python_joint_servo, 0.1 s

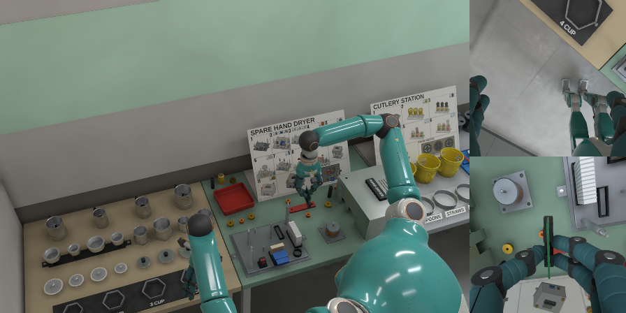R joints 141 79 -94 111 122 -92 13, 427 -207 1030, -9 1 -100, 69 73 -5, 5, tips 0 -10 145, 12 12 146, -12 12 147. L joints 125 86 -70 94 -70 110 -50, 484 328 1085, 0 0 -100, 0 -100 0, 126, tips 0 75 145, 12 -74 147, -12 -74 147. Torso joints 395. Base. Camera -95 947 2346, 44 -59 -68, -81 -59 -1
right.servo_j([2.455, 1.387, -1.641, 1.942, 2.129, -1.609, 0.219])
right.gripper.move(0.005)
right.move_thumb(0.000, -0.010, 0.145)
right.move_index(0.012, 0.012, 0.146)
right.move_middle(-0.012, 0.012, 0.147)
left.servo_j([2.173, 1.506, -1.220, 1.643, -1.218, 1.916, -0.866])
left.gripper.move(0.126)
left.move_thumb(0.000, 0.075, 0.145)
left.move_index(0.012, -0.074, 0.147)
left.move_middle(-0.012, -0.074, 0.147)
torso.move(0.395)
base.move(0.000, 0.000, 0.000)

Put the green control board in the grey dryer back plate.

right.servo_j([2.459, 1.260, -1.629, 1.925, 2.143, -1.543, 0.221])
right.gripper.move(0.000)
right.move_thumb(0.000, 0.001, 0.140)
right.move_index(0.012, 0.002, 0.142)
right.move_middle(-0.012, 0.000, 0.142)
